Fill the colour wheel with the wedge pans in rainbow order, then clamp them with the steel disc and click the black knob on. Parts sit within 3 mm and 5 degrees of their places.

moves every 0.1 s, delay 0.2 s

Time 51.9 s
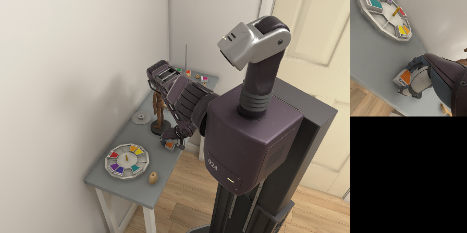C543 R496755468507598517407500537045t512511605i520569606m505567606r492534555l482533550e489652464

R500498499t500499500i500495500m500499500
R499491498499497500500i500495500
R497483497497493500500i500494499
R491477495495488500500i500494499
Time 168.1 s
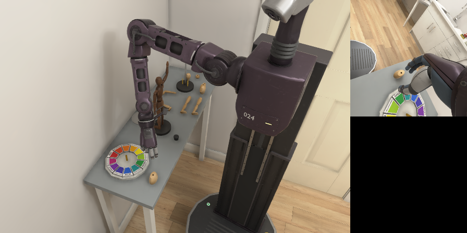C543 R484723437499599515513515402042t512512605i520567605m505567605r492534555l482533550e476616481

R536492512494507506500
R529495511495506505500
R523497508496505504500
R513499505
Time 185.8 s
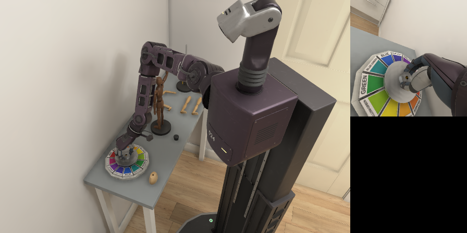C543 R448747446498600504414500449023t512522604i520556605m505557605r492536547l482535543e482644485

R501506499
R501506499
hold
R500502499
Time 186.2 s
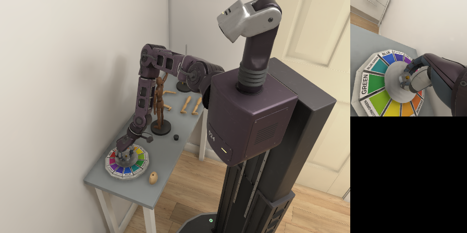C543 R448750446498600504414500449023t512521604i520556605m505557605r492536547l482535543e481646484

R500499499
hold
hold
hold
hold
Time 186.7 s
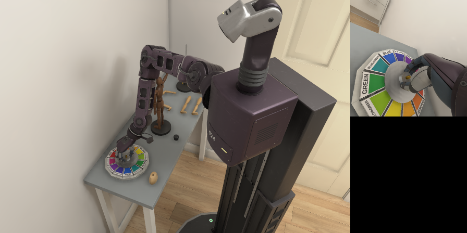C543 R448750446498600504414500449023t512521604i520556605m505557605r492536547l482535543e481647484

hold
Rt503519495i498490497m500490497
Rt501508499i499496499m500496499
Rt500499500i500501500m500501500
Rt500498500i500503500m500503500
Rt500496499i500505500m500505500
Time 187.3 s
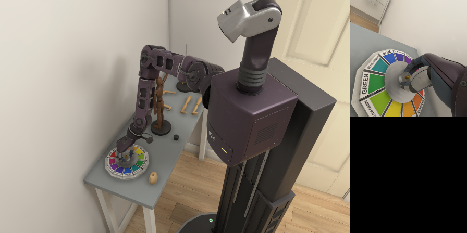C543 R448750446498600504414500449025t512520605i520557605m505558605r492536547l482535543e481646484

Rt500491500i500510500m500510500r500500502l500498502
Rt500492500i500508500m500507500r500498505l500498504
Rt500496500i500505500r500499503l500498505
Ri500501500r500498505l500500502
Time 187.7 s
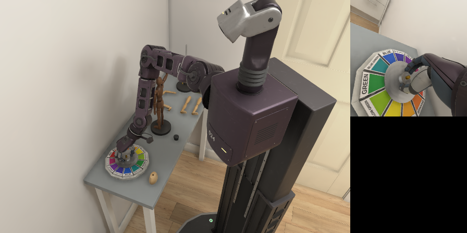C543 R448750446498600504414500449041t512512605i520566605m505566606r492536549l482533545e481646484

Rr500499504l501500501
Rl501500501
hold
Rr500500501l500500501
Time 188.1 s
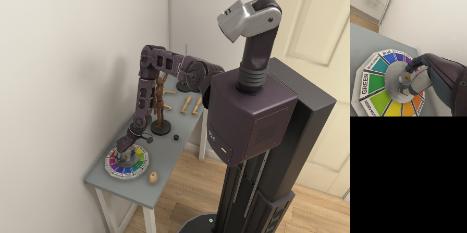C543 R448750446498600504414500449043t512512604i520567605m505567606r492534555l482533548e481646484

Rr500500501l500500501
R501499499l500500501
R501495499l500500501
R502490499500501500500l500500501
R506482498500503501500
R512476498500504501500t500503500i500497500m500497500
R521476501500505501500t501506499m500497499
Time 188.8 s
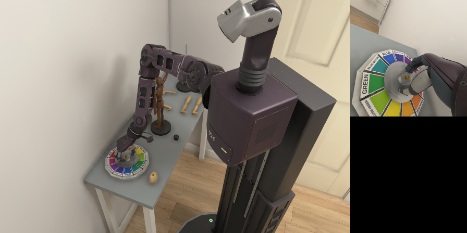C543 R449748445498600504414500449043t512512604i520567605m505567606r492534555l482533549e482644485

R528480506500506501500t500503500m500497500
R536486511500507500500t501508499i500496499m500496499r500500499
R540491515500507500500t500499500i500499500m500499500r499500500
R544496518500507500500r500500501
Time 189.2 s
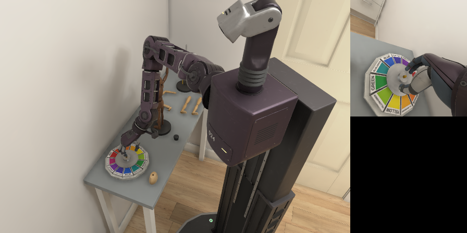C543 R457739447497600504410499456036t513516604i520564605m505564605r492534555l482533550e486637489

R547499521499507500500r500500501
R548502524500508500500
R548504526500508500500
R546506527500507499500
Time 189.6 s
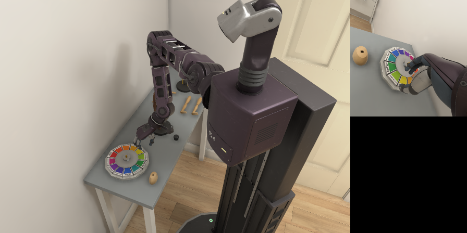C543 R474738455497600504407499465035t513515604i520563605m505563605r492534556l482533550e488635491

R544508530500507499500
R539509531500506499500
R535510532499506499500
R528510530499505499500
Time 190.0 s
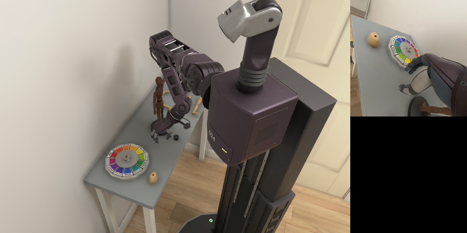C543 R491740466498600504403499474036t513515604i520563605m505563605r492534556l482533550e490639491

R522510528499504499500
R515509523499503499500
R509508518
R504505511
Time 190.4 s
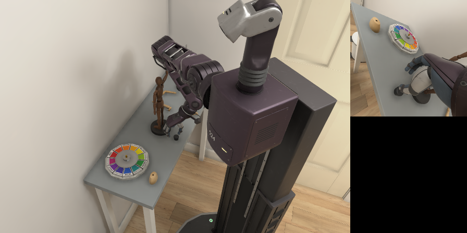C543 R502744478499600502402500480036t513515604i520563605m505563605r492534556l482533550e492644491

R501502504500500500500
R500500499
hold
hold
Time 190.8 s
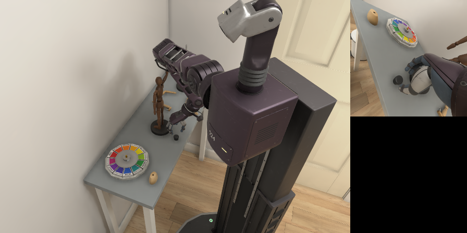C543 R503746482500600501402500481036t513515604i520563605m505563605r492534556l482533550e493646491

hold
hold
R499500498
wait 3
R499501499
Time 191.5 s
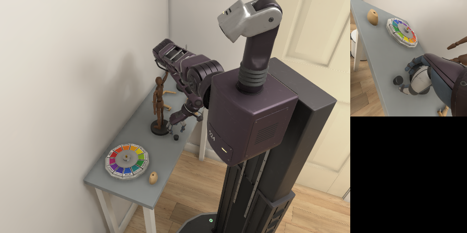C543 R503746482500600501402500481036t513515604i520563605m505563605r492534556l482533550e493646491

R499504499
R499509499500501500500
R499514499
R499517499
R499517499t500505500i500495500m500496500e499518493
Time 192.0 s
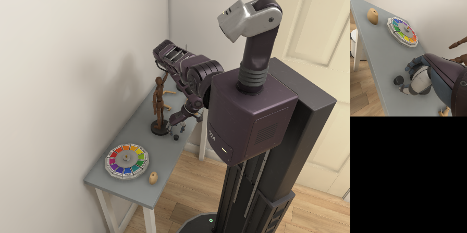C543 R503748482500600501402500482036t513515604i520563605m505563605r492534556l482533550e493649490

R499512499e498513494
R499507499i500495500m500496500e499507497
Rt500503500i500495500m500496500
Rt500503500i500495500m500496500
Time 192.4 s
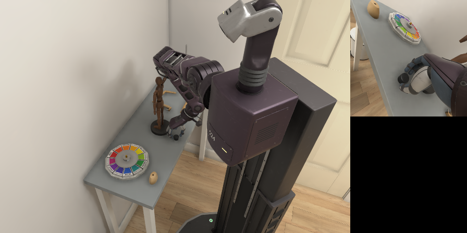C543 R502754482499600501402500482028t513519604i520559605m505560605r492534556l482533550e493654488

Ri500495500m500496500
Rt500503500i500494500m500496500
Rt500499500i500500499m500496500
Ri500500499m500496500
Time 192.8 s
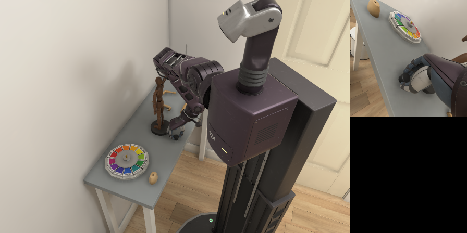C543 R503754482500600501402500482022t513521604i520555606m505555605r492534556l482533550e493654488

Rt500499500m500495500
R500498498t500505500i499497500m500499500r500500499
R500489496501500500500t501511498i499494499m500498498r500500498l500501499
R499480493502500500500t501510498i499495499m500499498r500500497l501500498
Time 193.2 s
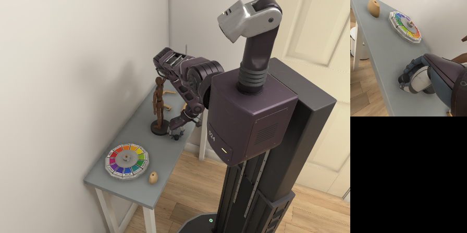C543 R503754482500600501402500482022t513519604i520554605m505552606r492534556l482533550e493654488

R496474488502500500500m500497498
R492474482502499500500t500509498i499495499r500500498l501500498
R486477477t500511497i499494498m500495498r500500498l501500498
R481480473501498501500r500500498
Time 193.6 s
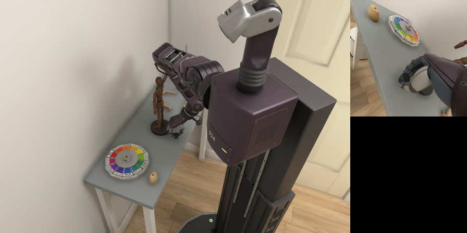C543 R502747479500600503402500482019t513521604i520553605m505553605r492534553l482533548e492645490

R474484470501498501500t501512497i499493498r500500498l500500498
R470488470500497501500r500500498l500500498
R464492470499497501500r500500498
R461494471499496500500
